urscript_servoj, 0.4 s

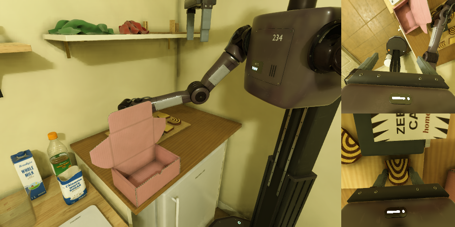R joints 35 7 -3 46 27 -90 112, 573 -345 931, -16 -13 -98, -62 79 0, 60. L joints 169 6 -125 100 -47 73 -172, 376 -7 1460, 0 0 -100, 0 -100 0, 110. Torso joints 937. Base. Camera 563 527 1472, -19 -89 -41, -98 20 0
servoj([0.6166, 0.1274, -0.0518, 0.8011, 0.4781, -1.5682, 1.9596]) # right
rq_move(116) # right
servoj([2.9490, 0.0987, -2.1886, 1.7438, -0.8188, 1.2739, -2.9981]) # left
rq_move(0) # left
set_torso([0.937])
set_base([0.000, 0.000, 0.0000])

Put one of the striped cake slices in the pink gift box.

servoj([0.5861, 0.2324, -0.1724, 1.0960, 0.5507, -1.8706, 1.9198]) # right
rq_move(117) # right
set_base([0.000, 0.000, 0.0001])
